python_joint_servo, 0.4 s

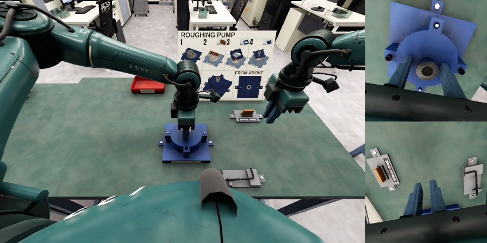R joints 118 40 -124 102 -72 71 -47, 466 -200 145, 0 0 -100, -99 -17 0, 14. L joints 101 22 -112 103 -82 70 -4, 418 56 80, -1 0 -100, -99 -16 1, 50. Torso joints 422. Base. Head 10 49. Camera 106 13 487, 65 11 -75, 17 -99 0
right.servo_j([2.057, 0.695, -2.171, 1.774, -1.251, 1.245, -0.825])
right.gripper.move(0.014)
left.servo_j([1.769, 0.386, -1.961, 1.794, -1.438, 1.228, -0.061])
left.gripper.move(0.050)
torso.move(0.422)
base.move(0.000, 0.000, 0.000)
head.move(0.170, 0.852)

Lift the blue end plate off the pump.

left.servo_j([1.769, 0.386, -1.961, 1.793, -1.437, 1.228, -0.059])
left.gripper.move(0.010)
head.move(0.170, 0.851)
